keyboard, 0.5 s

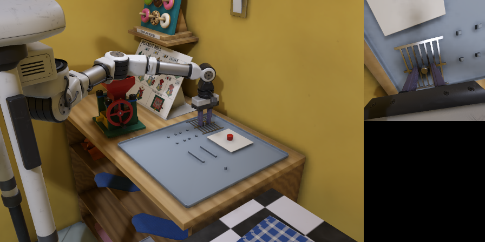R 102 673 1308, 0 100 0, -85 0 -53, 32. Base. Camera 693, 0 46 89, 100 -1 0

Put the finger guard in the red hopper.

> x32
